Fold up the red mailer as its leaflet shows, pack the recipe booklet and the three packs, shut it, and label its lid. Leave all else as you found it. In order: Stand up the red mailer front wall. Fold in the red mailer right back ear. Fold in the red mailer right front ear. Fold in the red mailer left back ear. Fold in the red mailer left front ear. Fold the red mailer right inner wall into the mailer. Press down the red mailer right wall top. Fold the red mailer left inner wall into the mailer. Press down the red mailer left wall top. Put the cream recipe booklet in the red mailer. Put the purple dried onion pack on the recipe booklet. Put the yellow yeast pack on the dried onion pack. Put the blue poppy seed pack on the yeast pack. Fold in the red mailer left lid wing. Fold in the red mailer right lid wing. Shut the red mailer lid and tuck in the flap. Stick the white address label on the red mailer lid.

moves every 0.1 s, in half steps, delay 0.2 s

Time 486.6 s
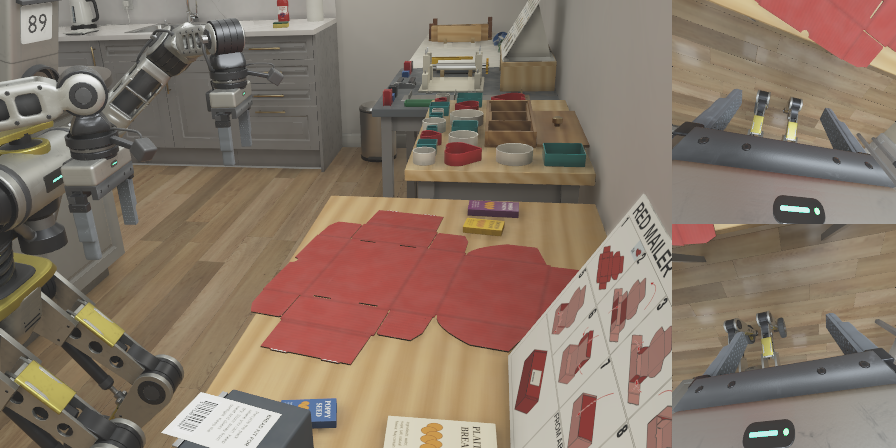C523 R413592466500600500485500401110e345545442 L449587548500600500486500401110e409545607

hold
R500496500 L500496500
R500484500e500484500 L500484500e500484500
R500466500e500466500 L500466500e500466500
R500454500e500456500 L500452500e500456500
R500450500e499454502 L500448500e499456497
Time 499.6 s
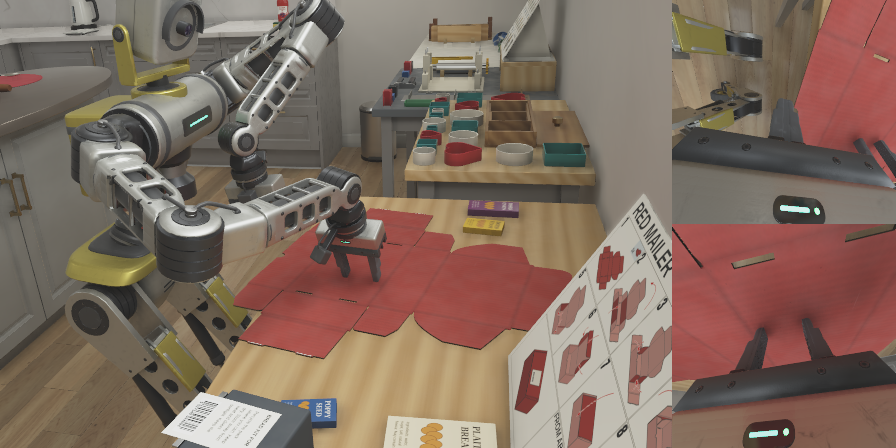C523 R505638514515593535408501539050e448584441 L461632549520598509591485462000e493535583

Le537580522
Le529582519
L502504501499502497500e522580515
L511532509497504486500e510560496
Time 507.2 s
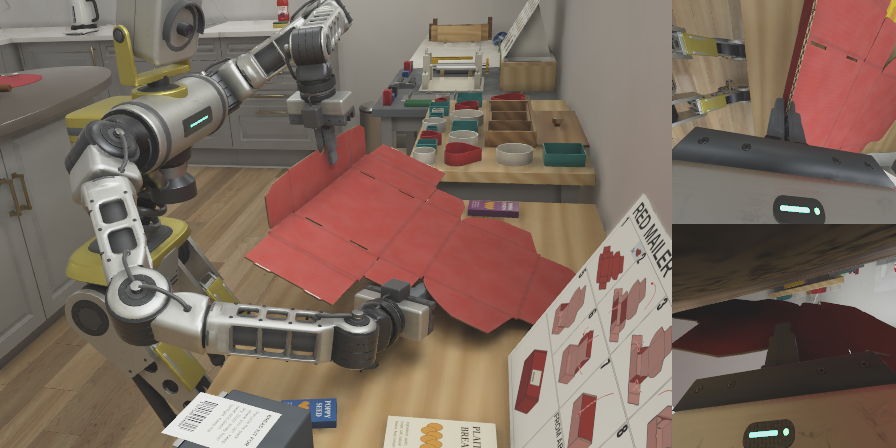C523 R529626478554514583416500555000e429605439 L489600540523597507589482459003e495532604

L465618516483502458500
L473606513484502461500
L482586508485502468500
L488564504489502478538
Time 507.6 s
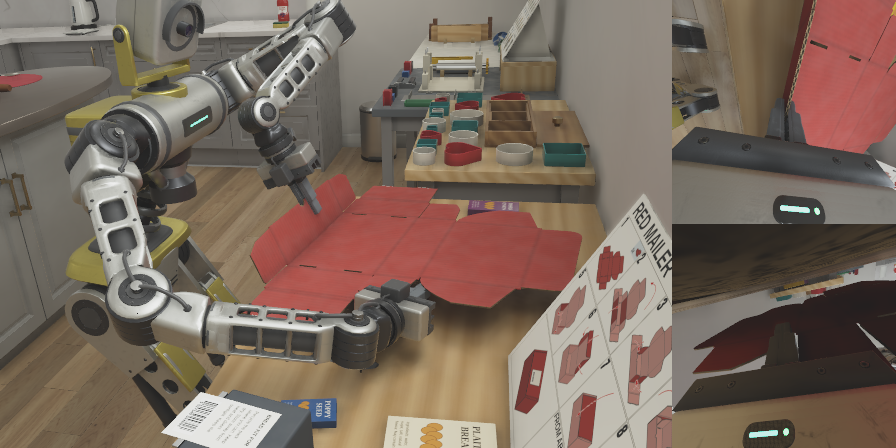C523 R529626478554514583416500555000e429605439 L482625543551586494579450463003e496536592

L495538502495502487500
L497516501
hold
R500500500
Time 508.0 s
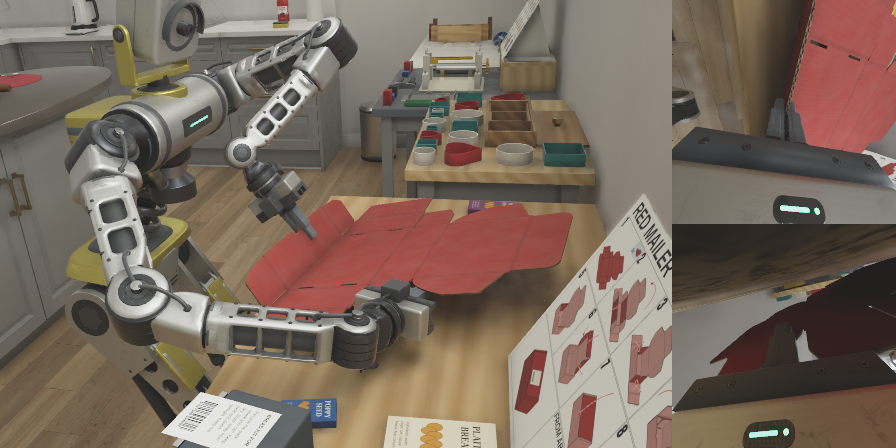C523 R529626478554514583416500555000e429605439 L481631543559580489573441466003e496543581

hold
hold
L492486503
L479468504502498501500
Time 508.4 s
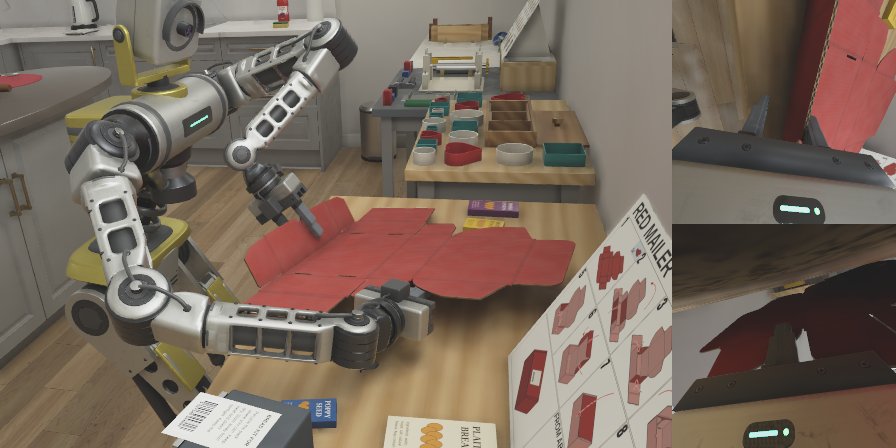C523 R529626477554514583416500555000e429605439 L481632543558581490574442465041e496543581

L468442504511504509500
L462420504521516524510
L493420501529538523500
L544438494532560511500
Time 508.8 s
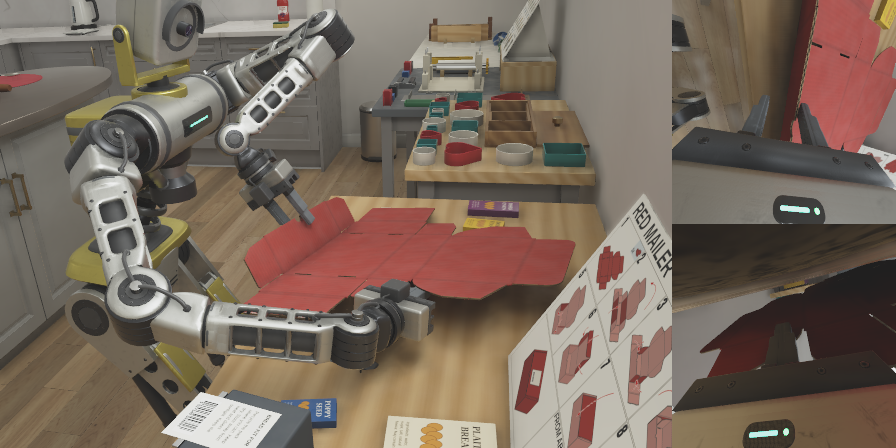C523 R529626477554514583416500555000e429605439 L474618544549587494576454453051e494535587

L579460487532576500519
L590488481532590491500
L591516475531602483521e511518548
L575550477533606479500e512524522
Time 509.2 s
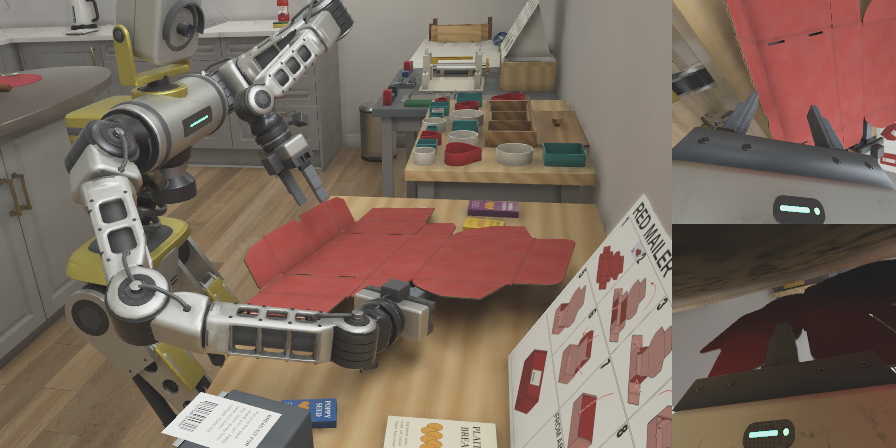C523 R529626477554514583416500555000e429605439 L491612541545588487533470410084e496533605

L554572484536600476509
L534582490534582475500
L522580494526562478500
L510566496514534486500
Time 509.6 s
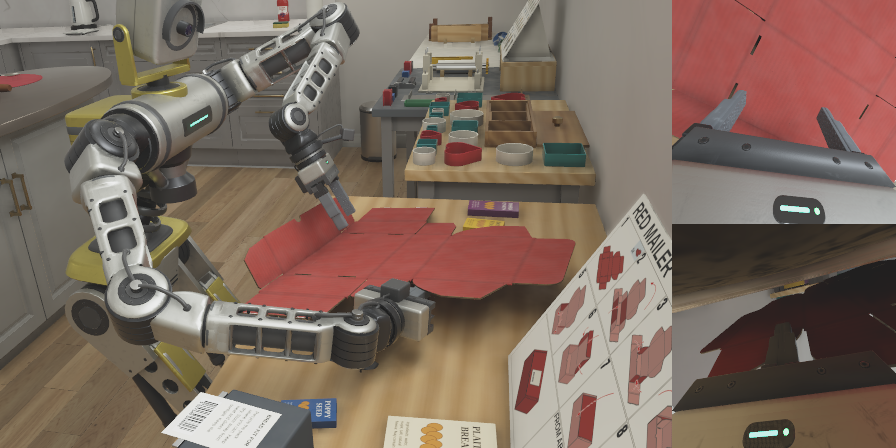C523 R529626477554514583416500555000e429605439 L502627538548585478466495406100e499539606

L505552498
L501544498
L500538500
L497532501
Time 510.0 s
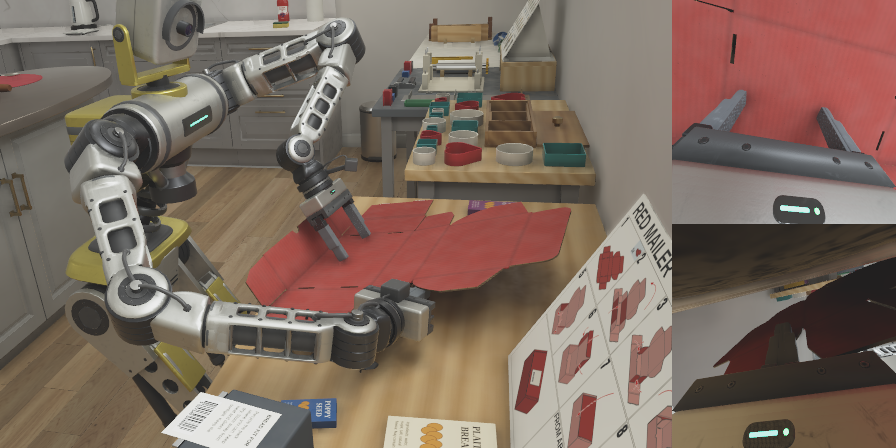C523 R529626478554515583416500555000e429605439 L503636537550583476457500410100e501546601

hold
hold
hold
hold
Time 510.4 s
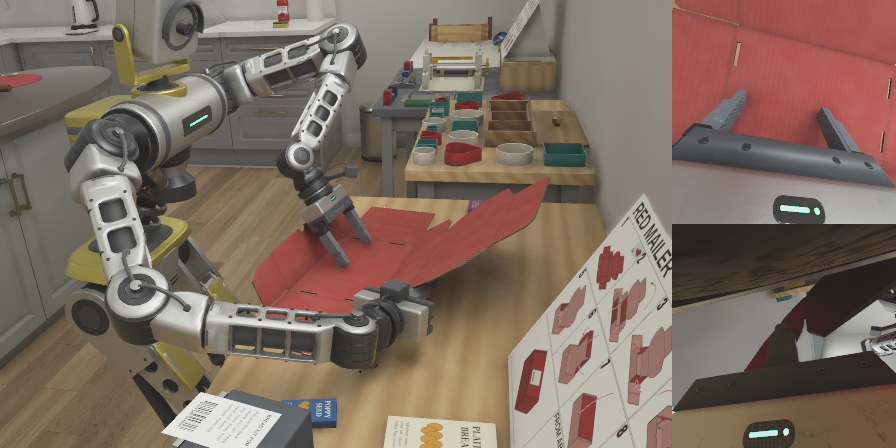C523 R529626478554514583416500555000e429605439 L503637537551583476457500410100e502548601

Le510536517
Le517566537
Le516580539
Le512584540
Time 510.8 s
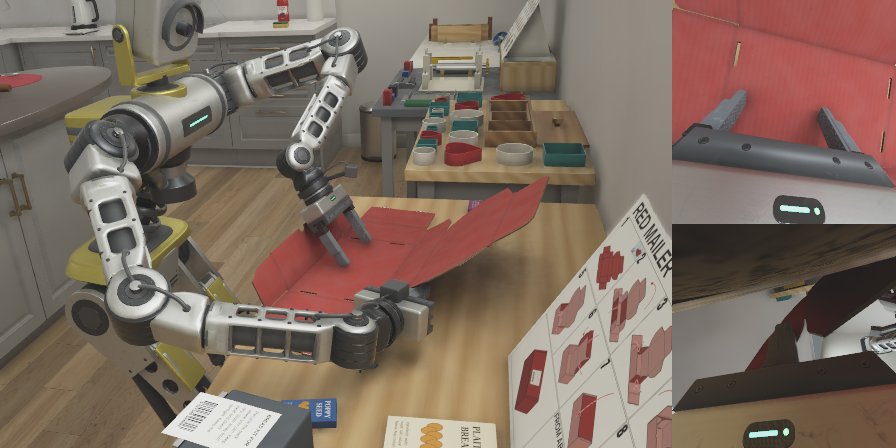C523 R529626477554514583416500555000e429605439 L503637537551583476457500410100e504554605

Re501494498 Le505586535
Le500584530
Le496582526
Le490586524
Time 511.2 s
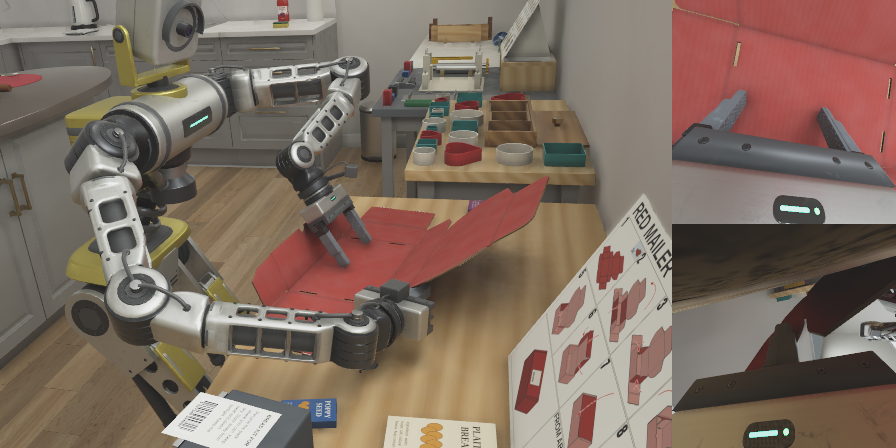C523 R529626477554514583416500555000e429604438 L503637537551583476457500410100e505570612

Le486584523
Le482582518
Le482568512
hold
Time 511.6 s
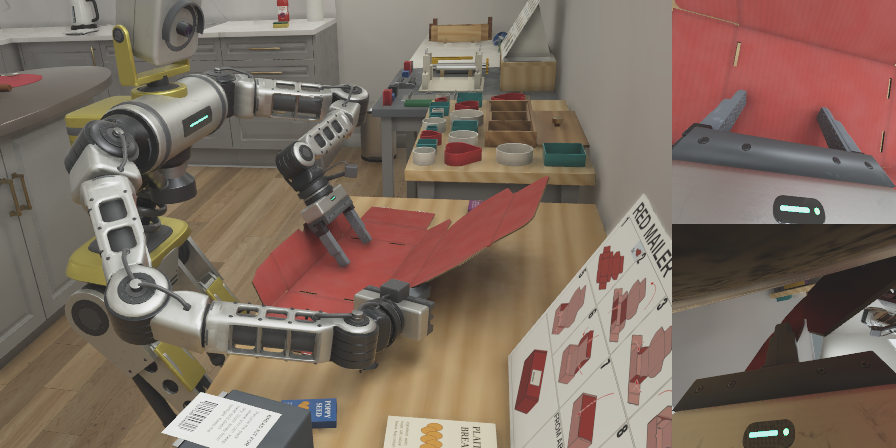C523 R529626477554514583416500555000e429604438 L503637537551583476457500410100e503586617

hold
R502496501500498500500 L495518502502500505500
R500482504500492500500
R496466509500484500500
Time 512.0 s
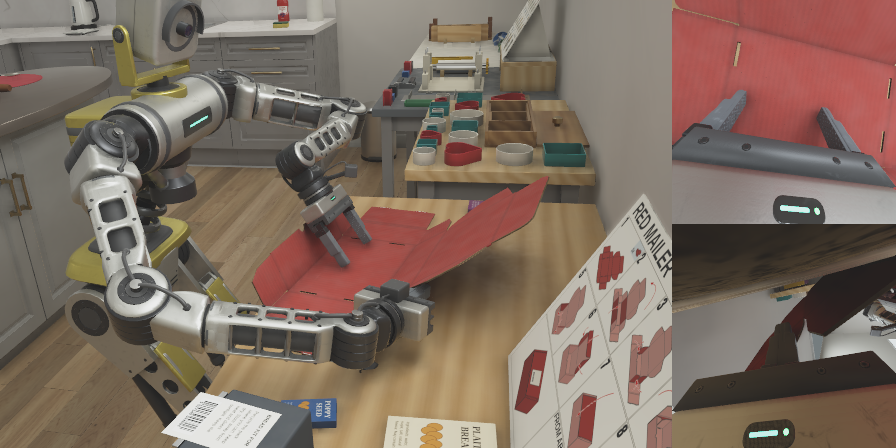C523 R529625478553514584416500554000e429604438 L503637537551583476457500410100e502590617

R479452515500476500500
R459446522500472500500 L493520501
R441448528502472501500
R431456532502476501500
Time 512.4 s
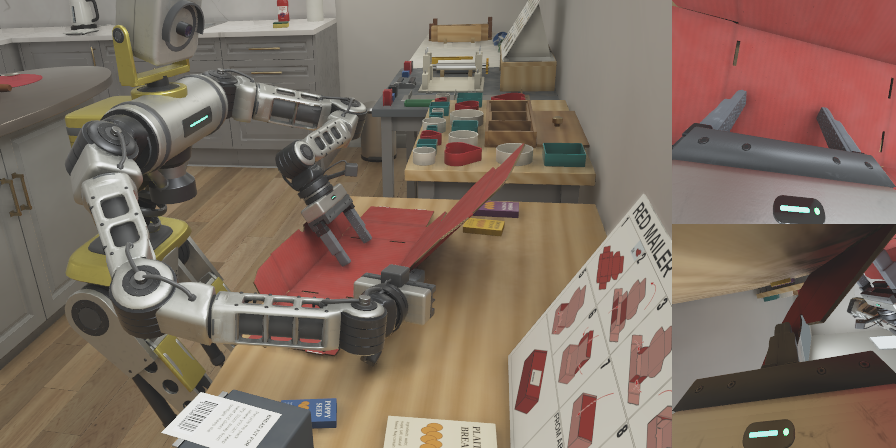C523 R523616481538515591408500538000e431600437 L504637537552582476459500409100e502590617

R426468537503486499500
R424482538
R425500534
R434508529e443482481
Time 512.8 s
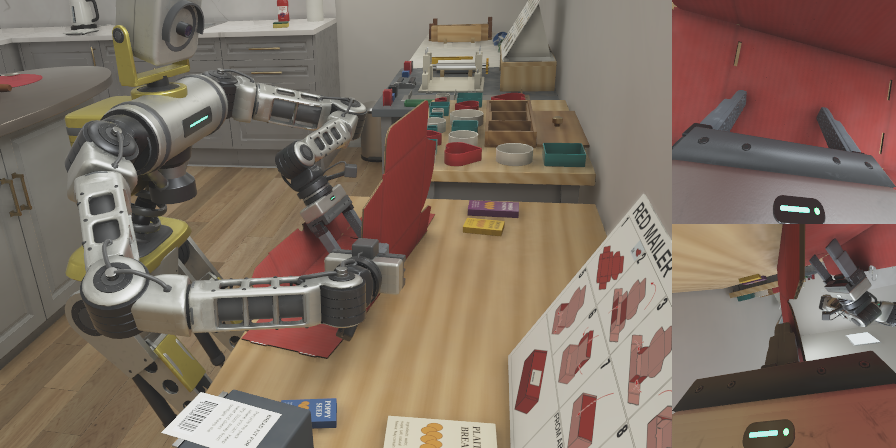C523 R507610489531514594405501531000e420598432 L503637537551583476457500410100e502590617

R444516525
R455518520499498502500
R471514512
R484510507
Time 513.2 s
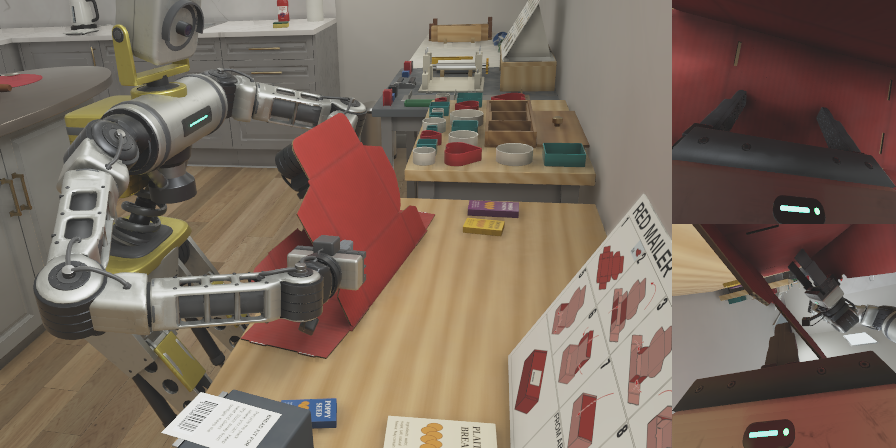C523 R496613494530514594405500531000e410595429 L503637537550583476457500410100e502590617

hold
hold
hold
hold
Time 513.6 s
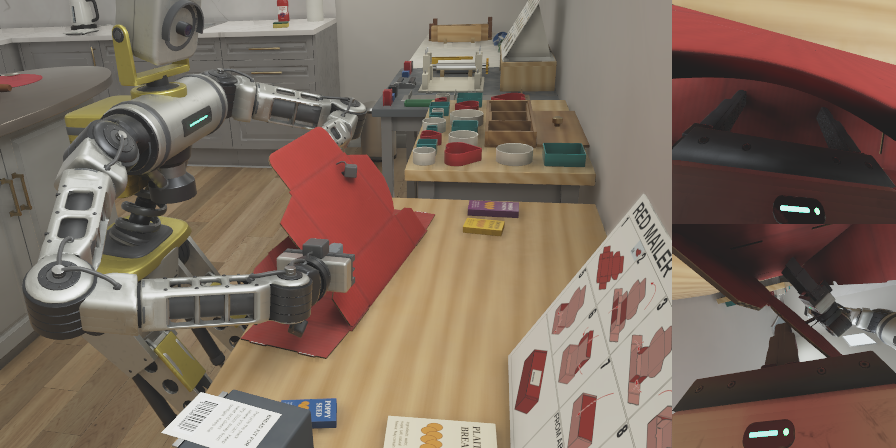C523 R495614494530514594405500530000e408595429 L503637537550583476457500410100e502590617

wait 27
R501504498
hold
hold
hold
hold
